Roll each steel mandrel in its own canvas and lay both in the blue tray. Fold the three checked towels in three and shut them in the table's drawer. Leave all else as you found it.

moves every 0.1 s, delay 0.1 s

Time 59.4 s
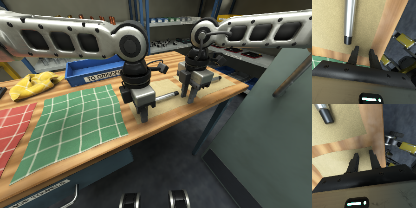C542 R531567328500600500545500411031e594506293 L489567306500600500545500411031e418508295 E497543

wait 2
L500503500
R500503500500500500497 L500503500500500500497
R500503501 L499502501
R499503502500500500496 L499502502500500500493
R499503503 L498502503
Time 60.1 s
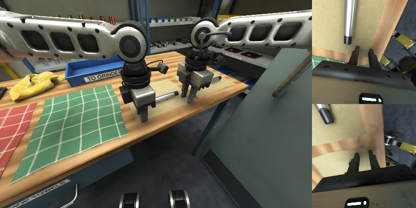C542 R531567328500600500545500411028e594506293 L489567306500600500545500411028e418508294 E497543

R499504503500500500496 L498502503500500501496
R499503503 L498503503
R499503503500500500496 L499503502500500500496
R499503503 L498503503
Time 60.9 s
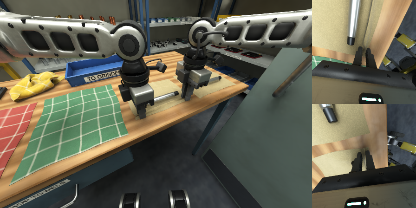C542 R530566330500600500545500411012e592506294 L488566308500600500545500411012e417509294 E497543

R499504503500500500497 L498503502500500500497
R499503503 L498503503
R499503503
L499503502
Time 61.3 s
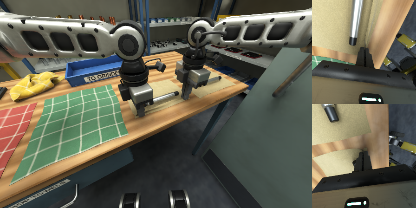C542 R529567331500600500545500411002e592506295 L488567309501600501545500411002e417509294 E497543

R500504502
hold
L499503500
hold
R501503501
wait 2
R501504500
hold
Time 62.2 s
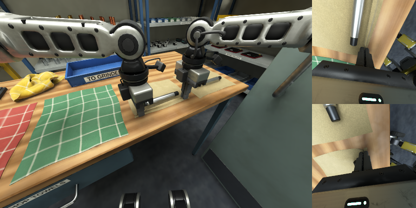C542 R529567331500600500545500411002e591506295 L487566309501600501545500411002e417509294 E497543

hold
hold
hold
hold
hold
hold
hold
L499504500
hold
L499503500
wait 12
L499504500
hold
L499503500
hold
hold
hold
hold
hold
hold
hold
hold
hold
hold
hold
L499504500
hold
L499503500
hold
hold
hold
hold
R500503501499500499500 L499502501499500501500
R500502502 L498500501498500500500
R500499502498500498500 L498498501497500499500
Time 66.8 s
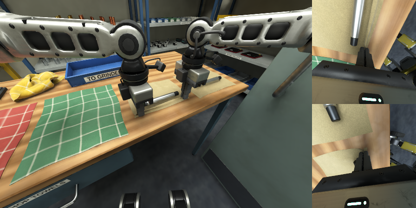C542 R529566331500600500545500411002e591506295 L487566309500600500545500411002e417509294 E497543

R500496502497500498500 L498495502496500499500
R499494503496500498500 L498494503496500499500
R499493503495501497500 L498493503496500499500
R498494504495500497500 L498493503495500498500
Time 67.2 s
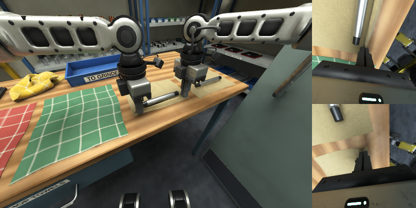C542 R529564332503600495545494411002e588506296 L486564310502600495545494411002e416509294 E497543

R498494505494500497500 L498494504494500497500
R498494505493500496500 L497494505493500496500
R497495506493500495500 L496494506492500496500
R497496506492500495500 L496496506492500496500
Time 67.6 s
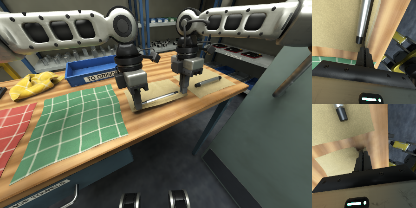C542 R527562334509598484544481412002e580505300 L485561312508598484544482412002e414512294 E497543

R497497506492500496500 L497498506492500496500
R497498506492500496500 L497498506492500495500
R497499506492500495500 L497498505492500495500
R497500506493500495500 L497499505492500496500
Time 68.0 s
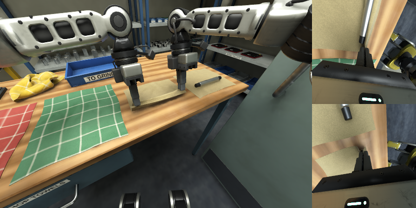C542 R526560337514595473543470415002e573506302 L484560315514595473543470415002e414514294 E497543

R497500505493500496500 L497501505493500497500
R498501505493500496500 L497502505493500497500
R498502505493500496500e475504504 L497502505493500496500
R498503505494500496500e476504503 L498502504493500496500
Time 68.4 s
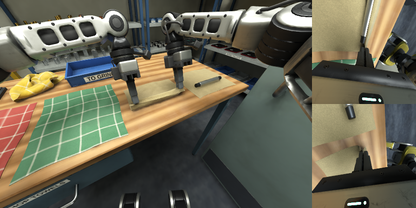C542 R525561339520591463540458419002e563509305 L483560317519591463541458419002e414518295 E497543

R498502504495500497500e479506503 L498502504494499497500
R499502502496500498500e484504502 L499502503496500498500
R499502502497500498500 L499502502497500499500
Re491498499
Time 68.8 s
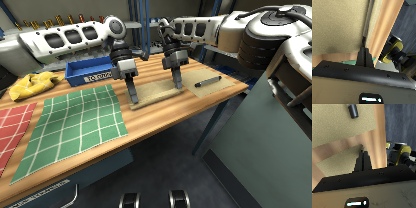C542 R524562340524587456539450422002e554511306 L482561318523587456539450422002e415521296 E497543

hold
R500499500
hold
hold
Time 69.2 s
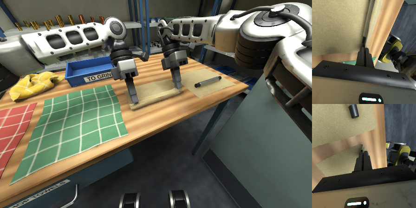C542 R524562341524586455538449423002e552511306 L482561318523586455539450423002e415521296 E497543

hold
hold
R501501501
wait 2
R500500500
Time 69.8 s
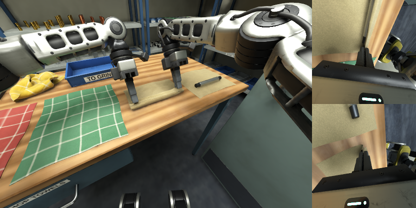C542 R524562341524586456538449423002e552511306 L482561318523586455539450423002e415521296 E497543

hold
L499500500501500500500
R499500501501500501500 L499501501
R498501502503500502500 L499501502503500501500
R498501503505500503500 L498502503504501502500
R498501503505499503500 L498502504505501503500
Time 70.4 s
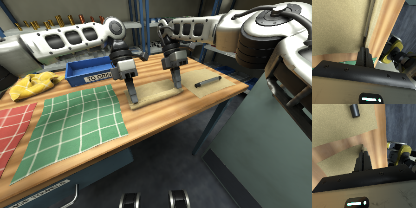C542 R524562341523587457539451422002e553510306 L482562319523588457540452422002e414521296 E497543

R498502503505499503500 L498502504506500503500
R498503503506500503500 L498503504506500503500e497493497
R499503503506500503500 L498503503506500503500
R499503503506500503500 L499504502506500503500
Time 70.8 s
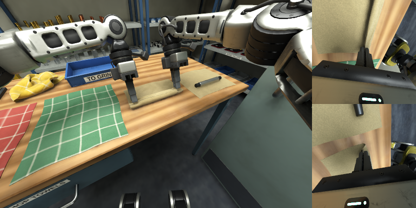C542 R523563342519592465541460418002e557508305 L481563321519592465541460418002e414519295 E497543

R499505503507500504500 L499504502507500503500
R499505502506500504500 L498504502506500503500
R499504501504500503500 L498504502504500503500
R499503501503500501500 L499503501502500502500
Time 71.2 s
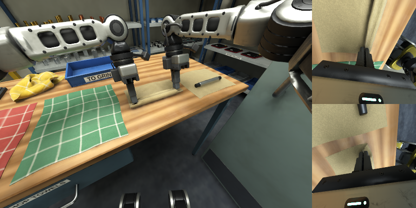C542 R522564344514595473543470415002e562506304 L480564321515595474543470415002e413517295 E497543

L500502500501500501500
hold
hold
R500501500500500500507 L499501500500500500507
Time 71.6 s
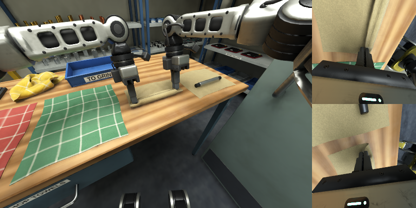C542 R522564344513596476544473414002e563506304 L480565322514596476543473414002e413517295 E497543

R500501501500500500513 L499500501500500501513
R499501503 L498500503
R498500504 L498499504
R498498503501500500500 L498499503
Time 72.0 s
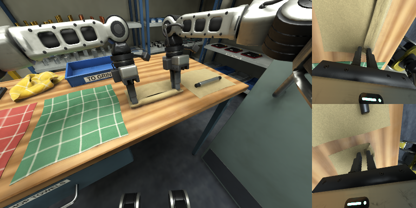C542 R522565344513596476544473414015e563506304 L480565322513596476544473414015e413517295 E497543

R499497502502500501500 L499497502502500500500
R499494502503500502500 L500494502503500501500
R499493502503500502500 L499492502504500502500
R499491502504500502500 L499490502504500503500
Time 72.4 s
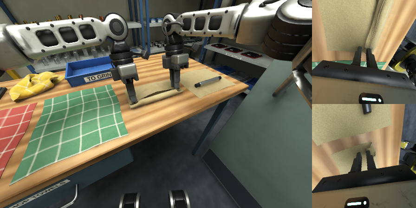C542 R521563346512597478544475414015e563505304 L479563324512597478544475414015e413516295 E497543

R499490502505500503500 L499489502505500503500
R499489501505500503500 L500490501505500503500
R500491502505500503500 L500492501505500503500
R505492504505500503500 L504494502505500503500
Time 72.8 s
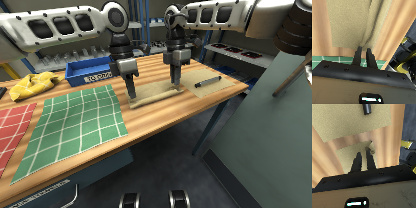C542 R521559346507599486545484412015e567502302 L479559324507599486545484412015e414512294 E497543

R512492506505500503500 L509495502505500502500
R520493509505500503500 L515497501505501502500
R526493512505500503500 L520497501505500503500e519489504
R530494513505500502500 L523497501505500503500
